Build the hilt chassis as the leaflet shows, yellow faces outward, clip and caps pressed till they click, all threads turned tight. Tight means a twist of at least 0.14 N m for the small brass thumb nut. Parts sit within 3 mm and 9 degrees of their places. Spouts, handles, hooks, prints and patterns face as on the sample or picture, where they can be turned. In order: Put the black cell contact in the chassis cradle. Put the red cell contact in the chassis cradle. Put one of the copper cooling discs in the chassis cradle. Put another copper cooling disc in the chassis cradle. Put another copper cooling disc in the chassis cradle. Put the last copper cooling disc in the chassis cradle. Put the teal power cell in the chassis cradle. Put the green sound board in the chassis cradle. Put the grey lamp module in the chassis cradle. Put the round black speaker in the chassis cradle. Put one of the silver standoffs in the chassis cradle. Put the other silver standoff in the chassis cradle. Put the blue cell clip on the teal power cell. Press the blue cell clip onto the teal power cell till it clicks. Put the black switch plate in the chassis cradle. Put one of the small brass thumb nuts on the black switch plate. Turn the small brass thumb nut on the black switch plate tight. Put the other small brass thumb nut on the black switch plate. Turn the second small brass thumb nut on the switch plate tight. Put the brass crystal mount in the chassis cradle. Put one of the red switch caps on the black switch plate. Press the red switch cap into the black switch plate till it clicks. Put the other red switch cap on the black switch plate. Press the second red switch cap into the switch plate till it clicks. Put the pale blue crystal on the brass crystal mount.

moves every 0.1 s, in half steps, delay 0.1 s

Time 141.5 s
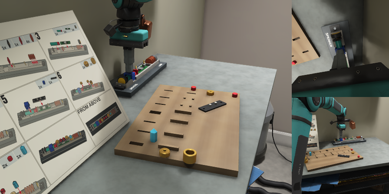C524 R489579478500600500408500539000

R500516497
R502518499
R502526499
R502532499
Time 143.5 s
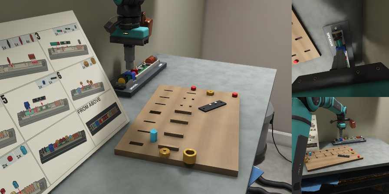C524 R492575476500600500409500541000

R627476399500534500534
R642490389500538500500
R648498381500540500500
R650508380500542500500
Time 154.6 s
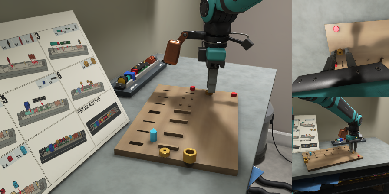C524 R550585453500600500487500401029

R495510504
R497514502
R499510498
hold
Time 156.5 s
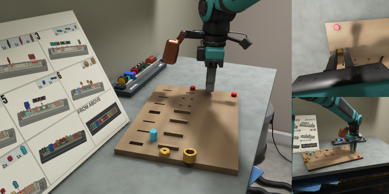C524 R549582454500600500487500401020

R442418535500440500500
R408432557500412500500
R384452572500390500500
R374468578500376500500
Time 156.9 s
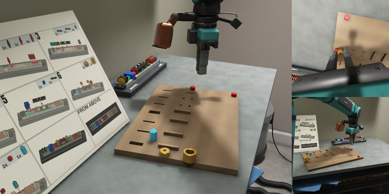C524 R538571461500600500525500403020

R369480579500364500500
R369486579500358500500
R370490580500356500500
R369496579500362500500
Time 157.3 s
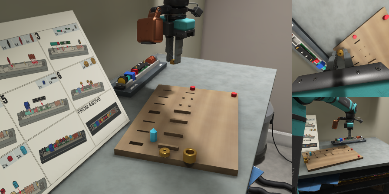C524 R519569474501600500583499444020

R370502580500370500500
R380512573501380502500
R397520563501394502500
R428530543501426502500
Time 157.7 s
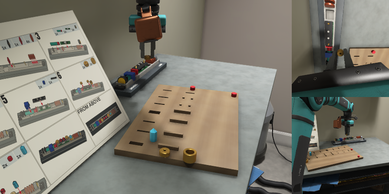C524 R500570486500600500600500507020

R458534524500456500500
R480528510
hold
hold
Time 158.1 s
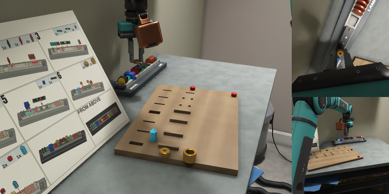C524 R495575489500600500597500526020

hold
hold
R499500498
R499502498
R499506498
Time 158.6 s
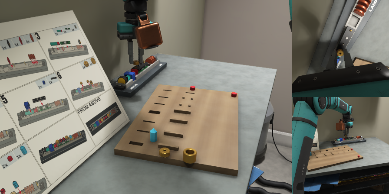C524 R494576489500600500597500526020

R500506497
R500500497
R500494497
R500494497
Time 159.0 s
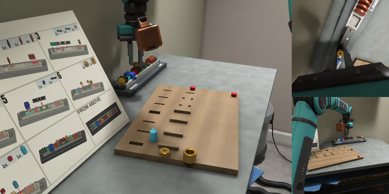C524 R494577489500600500597500526020

R500498497
R500504497
R500506497
R500506497
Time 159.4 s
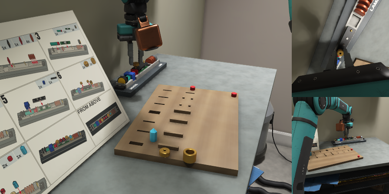C524 R494577489500600500597500526020

hold
hold
hold
hold
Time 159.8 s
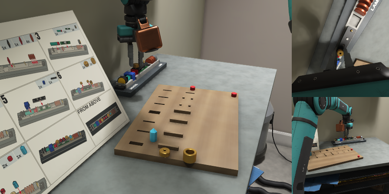C524 R494578489501600500597500526020

R500498497
R500502497501508502500
R500502497501546502500
R500502497501590502500
R500502497500626500500
R500502497500644500500
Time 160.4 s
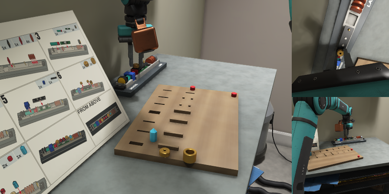C524 R494578489500600500600500501020

R500502497500652500500
R500502497501646502500
R500502497501610502500
hold
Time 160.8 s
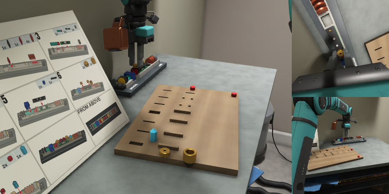C524 R495578489500600500572500431020

hold
hold
R499502498500504500500
hold
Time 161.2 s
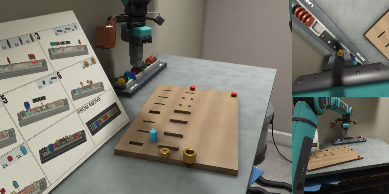C524 R495578489500600500558500419020

hold
hold
R500502497500500500510
R500502497500500500506
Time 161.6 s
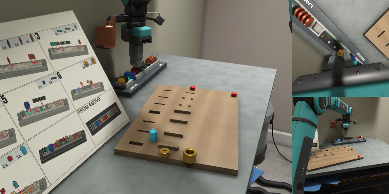C524 R495578489500600500558500418024

hold
hold
hold
R500492497
R499490498501494502500
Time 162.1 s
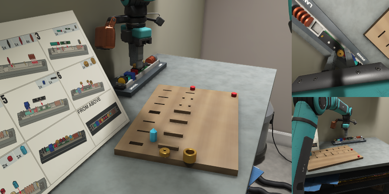C524 R495579489500600500558500418026

R499490498501456502500
R500492497500412500500
R500496497500374500500
R500496497500356500500
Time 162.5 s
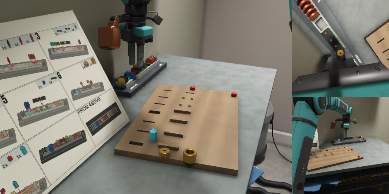C524 R495578489500600500582500442026

R500496497500348500500
R500496497500354500500
R500496497502392499500
R499498498502436499500
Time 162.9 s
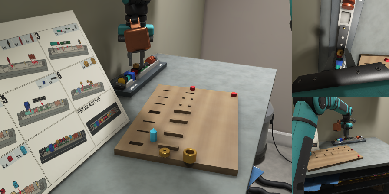C524 R495578489500600500599500514026

hold
R499498498500490500491
R500496497500498500500
hold
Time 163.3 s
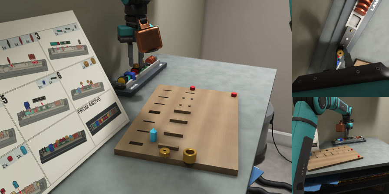C524 R494578489500600500597500526020

hold
R500496497500508500496
R500496497500546500500
R500496497500590500500
R500496497500626500500
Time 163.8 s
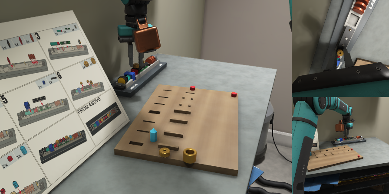C524 R494578489500600500600500508020

R500496497500642500500
R500496497500650500500
R500496497500644500500
R500496497500608500500
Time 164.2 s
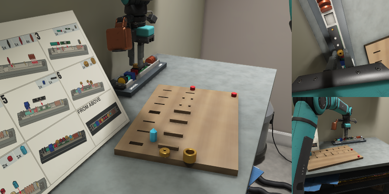C524 R495578489500600500578500437020

R500496497500564500500
hold
hold
hold
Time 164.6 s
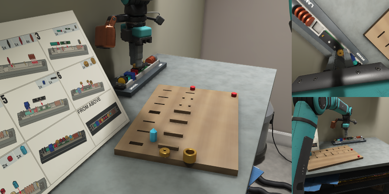C524 R495578489500600500558500418020

hold
R500496497500500500510
R500496497500500500506
hold
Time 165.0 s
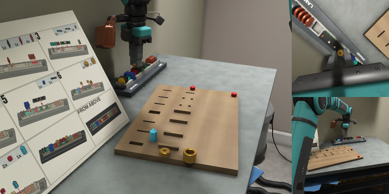C524 R495578489500600500558500418026

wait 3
R499498498500492500500
R499498498500456500500
R499498498500412500500
R500496497500374500500
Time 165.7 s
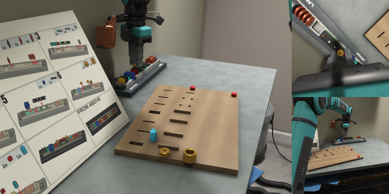C524 R494578489500600500565500424026

R500496497500356500500
R500496497500350500500
R500496497500354500500
R500496497500392500500
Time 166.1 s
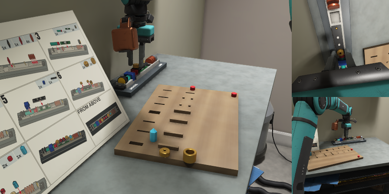C524 R494578489500600500599500488026

R500496497500436500500
hold
R500498497500490500490
hold
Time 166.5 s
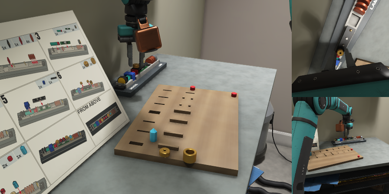C524 R494578489500600500597500525026

hold
hold
R500498497502508499500
R500498497500546500500
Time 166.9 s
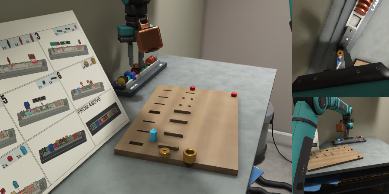C524 R494578489500600500597500526020

R500498497500590500500
R500498497500626500500
R500498497500644500500
R500498497500650500500
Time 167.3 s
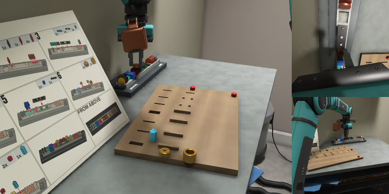C524 R494578489500600500596500472020

R500498497500646500500
R500498497500608500500
R500496497500564500500
hold
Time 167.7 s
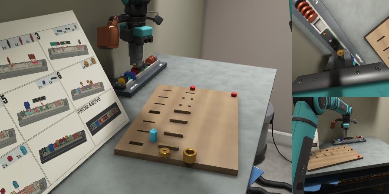C524 R494578489500600500561500421020

hold
hold
hold
R500496497500500500510
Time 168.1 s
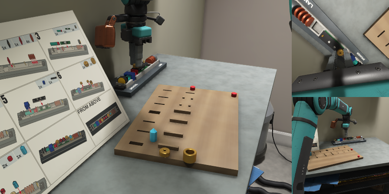C524 R494578489500600500558500418020

R500496497500500500506
hold
hold
R499498498
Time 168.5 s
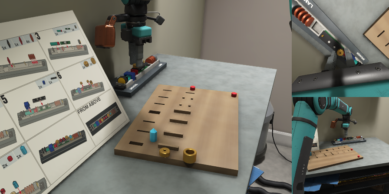C524 R494578489500600500558500418026

hold
R499498498500492500500
R500498497500456500500
R500496497500412500500
R500496497500374500500
R500496497500356500500
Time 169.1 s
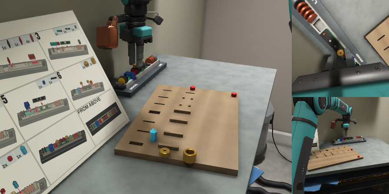C524 R494578489500600500576500435026

R500496497500350500500
R500498497500354500500
R500498497502392499500
R500498497502436499500
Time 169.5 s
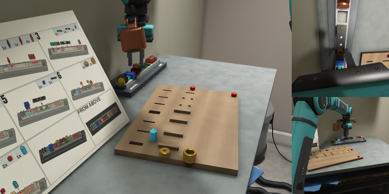C524 R494578489500600500600500507026

hold
R500496497500490500490
hold
R499496498500500500500
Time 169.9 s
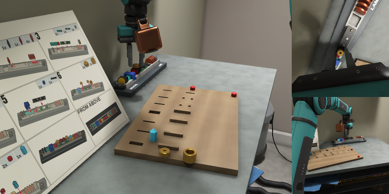C524 R495578489500600500597500526020

hold
R499496498500508500500
R499496498500546500500
R499496498500590500500
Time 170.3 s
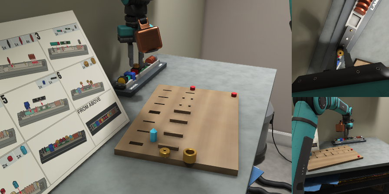C524 R495578489500600500598500521020

R499496498500626500500
R499496498500644500500
R499496498501652502500
R499496498501646502500
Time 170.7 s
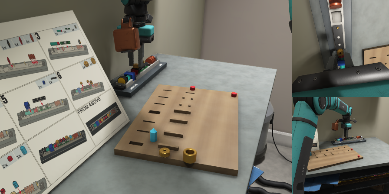C524 R494578489500600500589500454020

R500496497501610502500
hold
R500496497500528500500
hold
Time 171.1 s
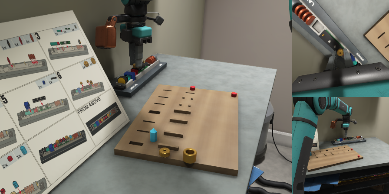C524 R494578489500600500559500419020

hold
hold
R500496497500500500510
R500496497500500500506
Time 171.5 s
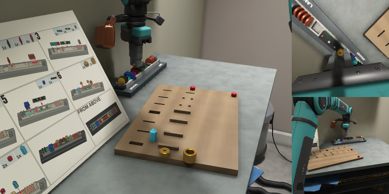C524 R494578489500600500557500418022

hold
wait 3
R499496498500492500500
R499496498500454500500
R500496497500410500500
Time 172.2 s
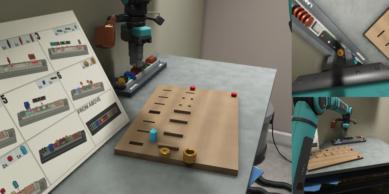C524 R494578489500600500559500419026

R500498497500374500500
R500498497500356500500
R502498499500350500500
R500496497500356500500
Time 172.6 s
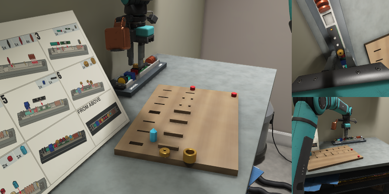C524 R494578489500600500595500469026

R500496497500392500500
hold
R499496498500472500500
R499498498502490499490
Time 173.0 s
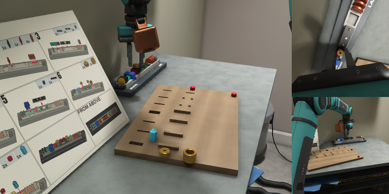C524 R494578489500600500597500523026

hold
hold
hold
R500496497500508500500
R500496497500546500500
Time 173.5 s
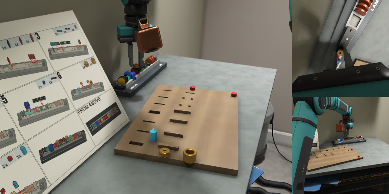C524 R494578489500600500597500526020

R500496497500590500500
R500496497500626500500
R500496497501644502500
R500496497501650502500
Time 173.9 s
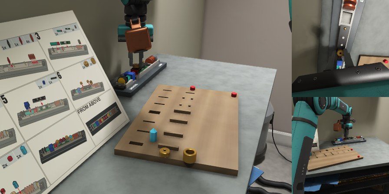C524 R495578489500600500598500482020

R500496497501646502500
R500496497500608500500
R500496497500564500500
hold
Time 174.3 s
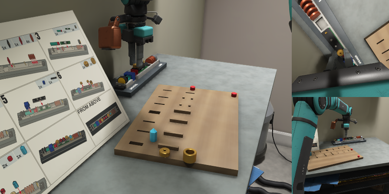C524 R495578489500600500563500423020

hold
hold
hold
R499496498500500500510
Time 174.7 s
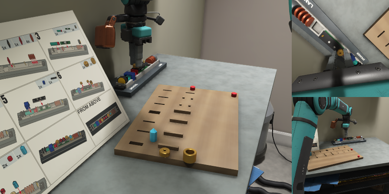C524 R495578489500600500558500418020

R499496498500500500506
hold
R500498497
hold
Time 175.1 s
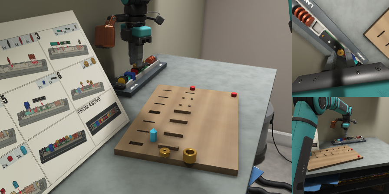C524 R494578489500600500558500418026

hold
R500496497500494500500
R500496497500456500500
R500496497500412500500
R500498497500374500500
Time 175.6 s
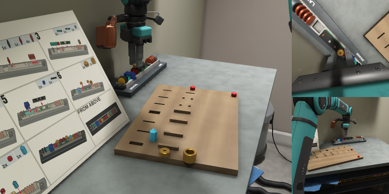C524 R494578489500600500570500429026

R500498497500356500500
R500498497500350500500
R499496498500354500500
R499496498500392500500
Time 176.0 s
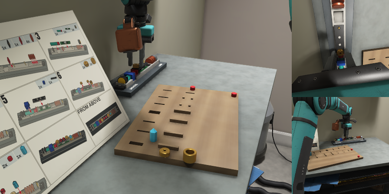C524 R495578489500600500600500498026

R499496498500436500500
hold
R500496497500490500490
hold
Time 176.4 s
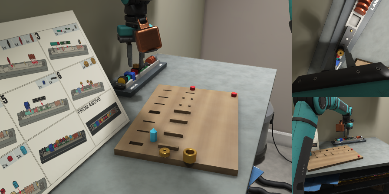C524 R494578489500600500597500525020

hold
hold
R500496497500508500500
R500496497500546500500
R500496497500590500500
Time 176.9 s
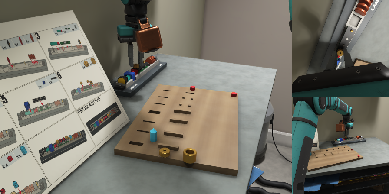C524 R494578489500600500597500524020

R500496497500626500500
R500496497500644500500
R500496497500650500500
R500496497500644500500
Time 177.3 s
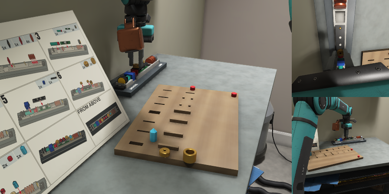C524 R495578489500600500593500463020

R500496497500608500500
R500496497500564500500
hold
hold
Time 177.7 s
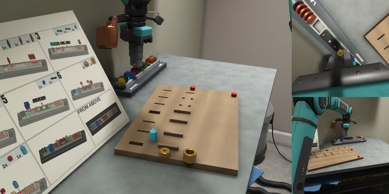C524 R495578489500600500559500420020

hold
hold
R498496497500500500510
R498496497500500500506
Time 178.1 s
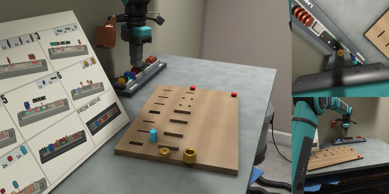C524 R495578489500600500558500418022

hold
R500498497
R502498499500494500500
R502498499500456500500
